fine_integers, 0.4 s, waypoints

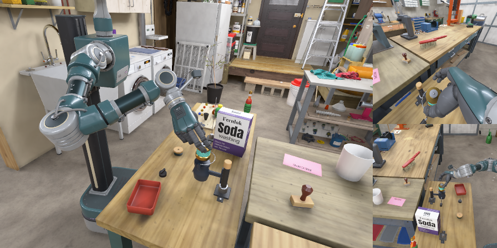R 536 -370 198, 57 12 -81, 20 -98 0, 71, tips 15 4 124, 24 90 125, 6 91 125, -10 40 66, -22 39 59. Camera 539 -923 558, -10 87 -49, 99 14 5
53605,-36996,19816,-29141,-2891,-9419,7142,1540,372,12396,2415,8969,12529,629,9059,12539,-1014,3999,6572,-2159,3898,5948

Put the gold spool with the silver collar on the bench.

53440,-37134,16766,-29139,-2890,-9421,5632,1546,1285,12394,2414,8248,12528,628,8335,12541,-1018,3997,6533,-2078,3911,5909
